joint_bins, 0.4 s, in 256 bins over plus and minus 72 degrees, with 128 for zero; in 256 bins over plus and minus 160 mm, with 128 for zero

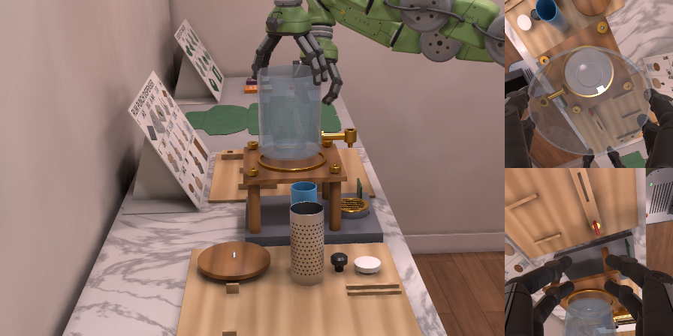R joints 9 31 51 34 84 -150 -109, 641 -196 239, 5 34 -94, -99 15 0, 39, tips 18 -27 146, 18 28 146, -18 27 146, -18 -27 146. L joints -16 70 26 19 64 -153 -119, 677 32 351, 0 0 -100, 94 -33 0, 126, tips 19 74 145, 18 -73 146, -18 -72 146, -18 73 146. Torso joints 826. Base. Camera 483 1518 697, 18 -92 -35, -98 -17 -4

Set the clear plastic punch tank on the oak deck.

128 128 128 128 128 128 128 80 128 128 128 128 128 128 128 128 128 128 128 128 129 120 133 130 129 128 127 234 128 128 128 128 128 128 128 127 128 128 128 128 128 128 128 128
